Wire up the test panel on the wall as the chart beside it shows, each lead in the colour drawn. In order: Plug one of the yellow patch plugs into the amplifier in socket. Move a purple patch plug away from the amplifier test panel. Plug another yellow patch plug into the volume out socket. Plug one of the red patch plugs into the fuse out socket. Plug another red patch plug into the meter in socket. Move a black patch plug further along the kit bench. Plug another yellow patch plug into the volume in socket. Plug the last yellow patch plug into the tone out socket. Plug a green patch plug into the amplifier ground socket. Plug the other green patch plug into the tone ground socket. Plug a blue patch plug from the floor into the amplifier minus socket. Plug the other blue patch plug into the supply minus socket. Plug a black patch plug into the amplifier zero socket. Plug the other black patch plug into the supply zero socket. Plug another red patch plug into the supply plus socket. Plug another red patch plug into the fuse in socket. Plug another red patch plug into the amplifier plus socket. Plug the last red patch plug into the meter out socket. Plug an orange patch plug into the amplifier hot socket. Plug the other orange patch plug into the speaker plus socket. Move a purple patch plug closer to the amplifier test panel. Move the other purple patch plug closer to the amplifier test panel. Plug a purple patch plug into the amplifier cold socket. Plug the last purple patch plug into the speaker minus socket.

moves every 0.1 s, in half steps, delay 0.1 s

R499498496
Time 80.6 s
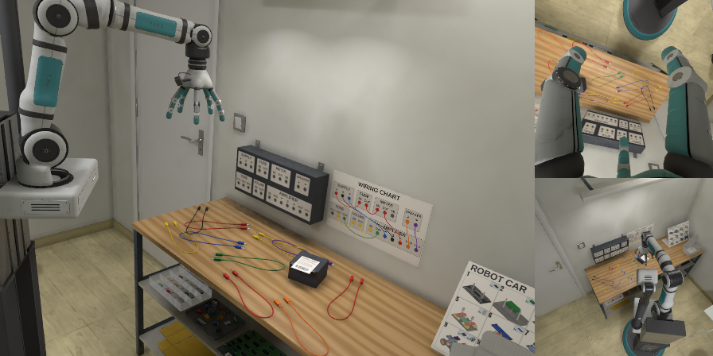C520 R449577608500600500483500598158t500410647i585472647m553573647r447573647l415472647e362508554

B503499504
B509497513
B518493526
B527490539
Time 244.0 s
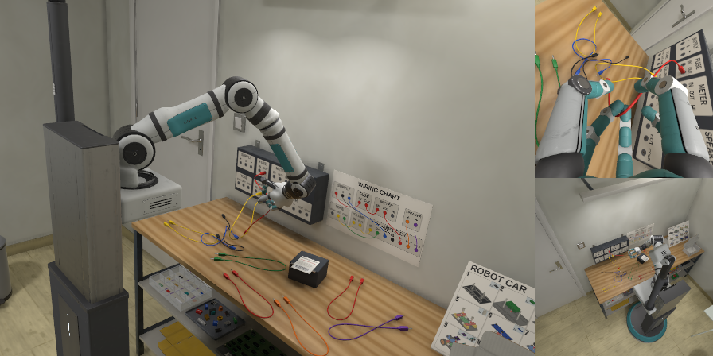C520 R521666651457557570587504549040t500462647i537488647m522531647r498507645l494495645e484554584

R530472499500506500500
R518482502
R507490502
hold
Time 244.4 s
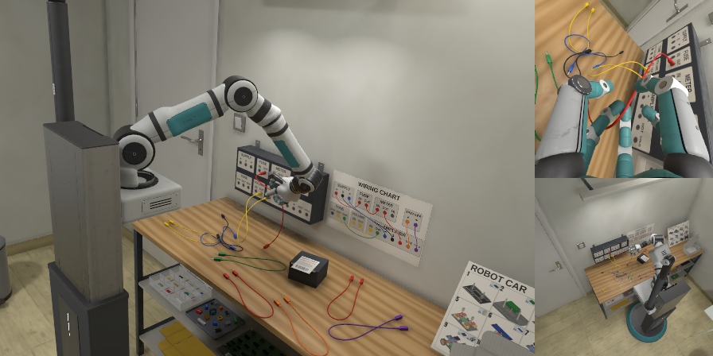C520 R526662652459557571588504547040t500462647i537488647m522531647r498507645l494495645e484553583

hold
hold
hold
hold
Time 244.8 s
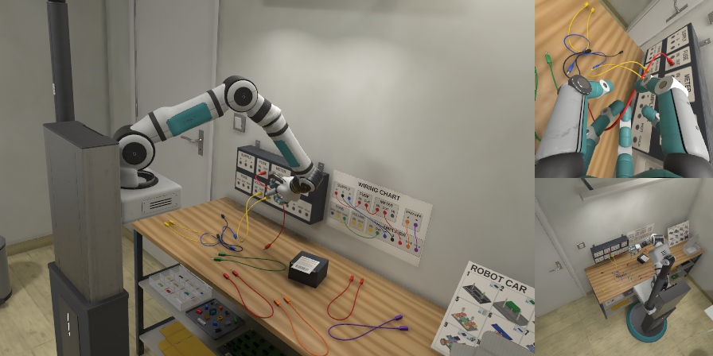C520 R526662652459557571588504547040t500462647i537488647m522531647r498507645l494495645e484553583

R497498499
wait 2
R501496502501508502500
R506492504500516504500
R510488505498522505500
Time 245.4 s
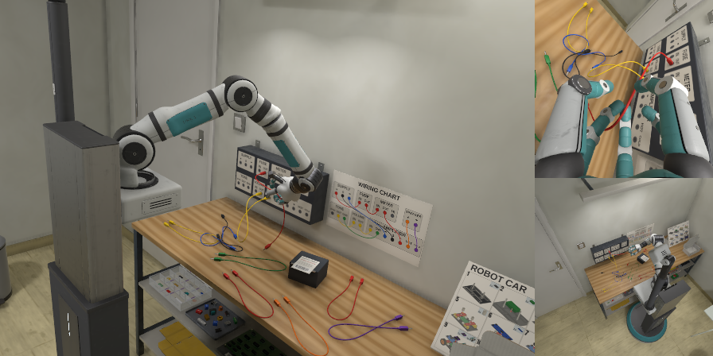C520 R526662652462557573590505543040t500462647i537488647m522531647r498507645l494495645e484552583

R514486508498528507500
R514486510499532509500
R514486510497534510500
R514484510497532510500
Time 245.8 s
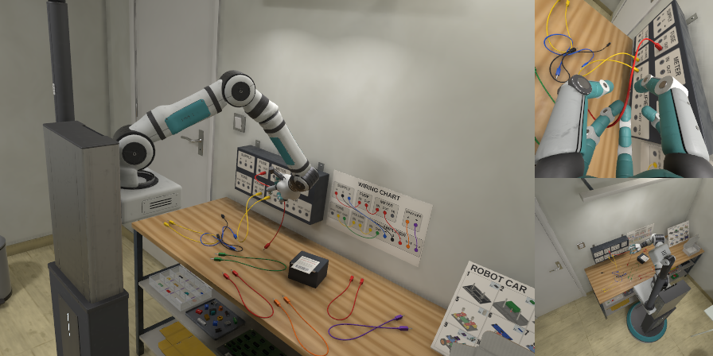C520 R530659655475556579597512522040t500462647i537488647m522531647r498507645l494496645e481547582

R514484510499532509500
R516484509499532509500
R514486510499532509500
R514486510498534507500
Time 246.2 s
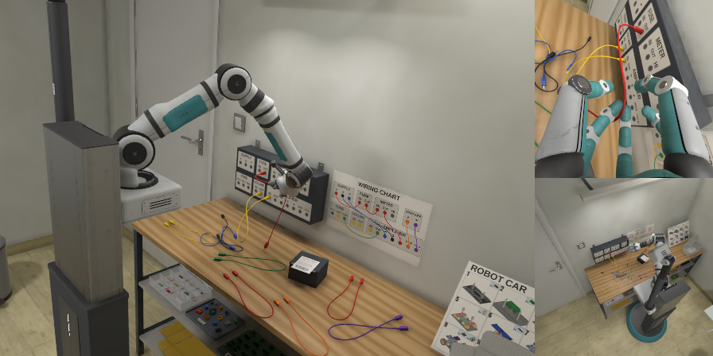C520 R534656657491556583598519498040t500462647i537488647m522531647r498507645l494495645e478543583

R512488508497534508500
R507496508497532508500
R500512506498530505500
R493528503497528503500
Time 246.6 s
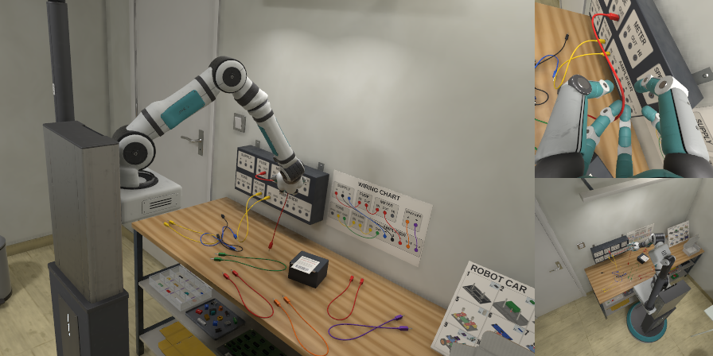C520 R537655660508558581593525473040t500462647i537488647m522531647r498507645l494496645e474539584

R482542498494526502500
R476548494494522500500
R471546492494516500500
R469544490493510503500
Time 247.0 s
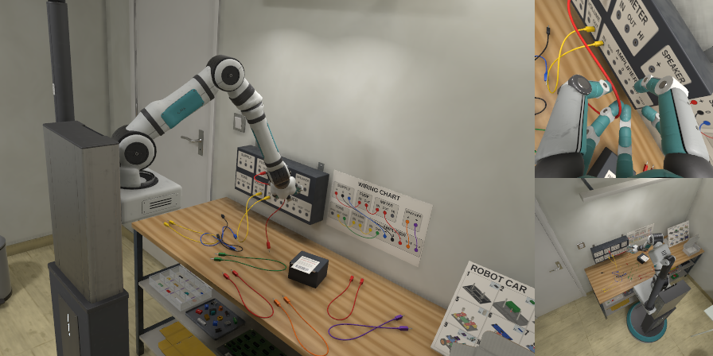C520 R534665659522561576586525455040t500462647i537488647m522531647r498507645l494495645e473540588

R466542489493508503500
R466542489494508502500
R464542490494508502500
R463542493494508502500
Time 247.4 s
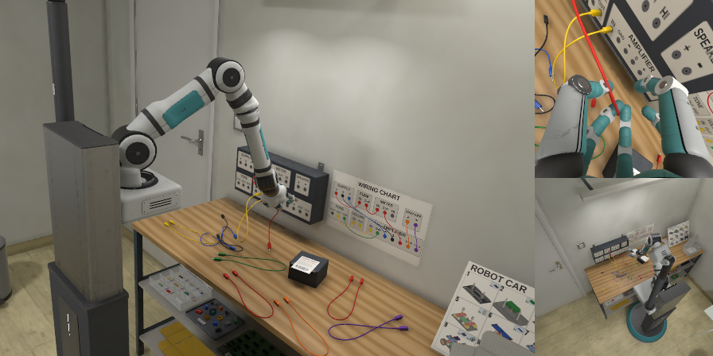C520 R527675657526565571582524449040t500462647i537488647m522531647r498507645l494495645e473542592

R464540494494506502500
R460538496493504503500
R458536497493504503500
R458534497494506502500
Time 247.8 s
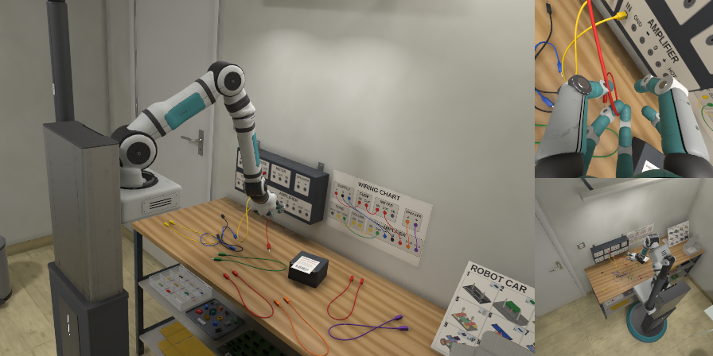C520 R518684656527569567580523444040t500462647i537488647m522531647r498507645l494495645e472545597

R458536497494506502500
R461534498494504502500
R463532497494504502500
R471524498494502502500
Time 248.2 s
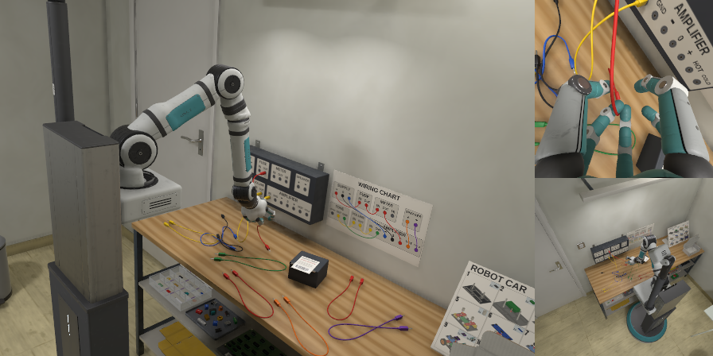C520 R509693656529573563577521440040t500462647i537488647m522531647r498507645l494495645e471549603

R480514499
R490506497
R497502497500502500500
hold
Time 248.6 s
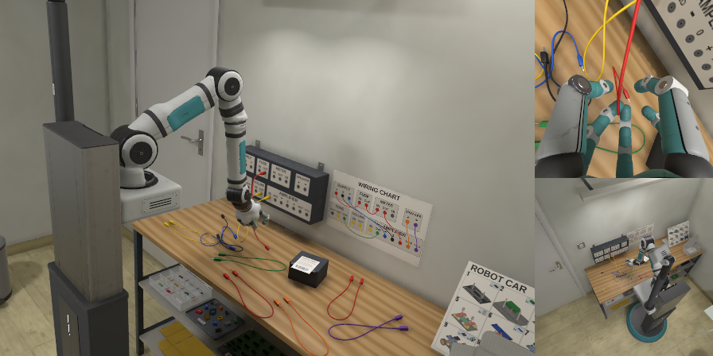C520 R506696656529574561576521439040t500462647i537488647m522531647r498507645l495495645e471550604

hold
R492488495502500499500
R483476494504500499500
R474462493506500498500
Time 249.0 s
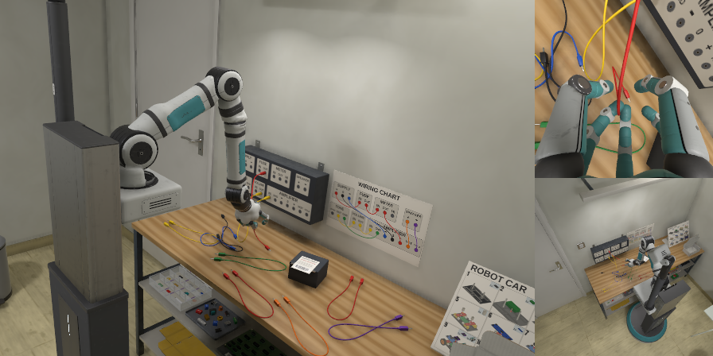C520 R504694655529574561576521438040t500462647i537488647m522531647r498507645l495495645e470548604

R469456490507500497500
R466452489509500496500
R462454491509500496500
R458462497507502495500
